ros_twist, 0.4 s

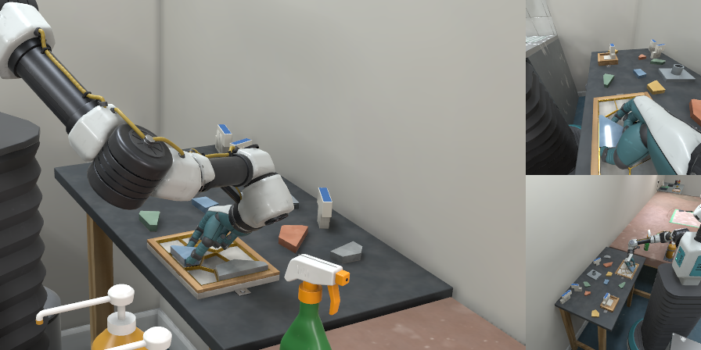R 280 -359 37, -38 46 -80, 77 63 0, 30, tips 15 16 124, 15 76 125, 6 45 64, -10 41 58, -22 41 52. Camera -869 -1282 764, 77 52 -36, 57 -82 4

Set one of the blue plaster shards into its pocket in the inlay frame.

twist: {linear: {x: 0.001, y: 0.000, z: -0.014}, angular: {x: 0.00, y: 0.00, z: 0.00}}
gripper: {position: 0.014}
thumb: {thumb_x: 0.000, thumb_y: 0.000, thumb_z: 0.000}
index: {index_x: 0.000, index_y: 0.000, index_z: 0.000}
middle: {middle_x: 0.000, middle_y: 0.000, middle_z: 0.000}
ring: {ring_x: 0.000, ring_y: 0.000, ring_z: 0.000}
little: {little_x: 0.000, little_y: 0.000, little_z: 0.000}
